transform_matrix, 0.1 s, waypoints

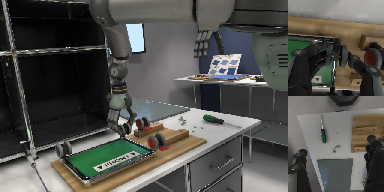R 452 -170 346, 0 0 -100, 0 100 0, 126, tips 0 -75 145, 23 74 147, 0 74 147, -23 74 147. L 633 187 79, 2 0 -100, 0 -100 0, 34, tips 0 27 144, 23 -24 147, 0 -25 147, -23 -25 146. Base. Camera -124 651 371, 78 -60 -19, -62 -78 -9
right matrix: -1.000 0.000 0.000 0.452 0.000 1.000 0.001 -0.170 0.000 0.001 -1.000 0.346; gripper: 0.126; thumb: 0.000 -0.075 0.145; index: 0.023 0.074 0.147; middle: 0.000 0.074 0.147; ring: -0.023 0.074 0.147
left matrix: 1.000 0.002 0.016 0.633 0.002 -1.000 0.004 0.187 0.016 -0.004 -1.000 0.079; gripper: 0.034; thumb: 0.000 0.027 0.144; index: 0.023 -0.024 0.147; middle: 0.000 -0.025 0.147; ring: -0.023 -0.025 0.146
base: 0.000 0.000 0.000

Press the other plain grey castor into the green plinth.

right matrix: -1.000 0.000 -0.001 0.454 0.000 1.000 0.000 -0.170 0.001 0.000 -1.000 0.346
left matrix: 1.000 0.002 0.012 0.633 0.002 -1.000 -0.004 0.187 0.012 0.005 -1.000 0.061; gripper: 0.019; thumb: 0.000 -0.008 0.127; index: 0.023 -0.004 0.140; middle: 0.000 -0.005 0.140; ring: -0.023 -0.006 0.141
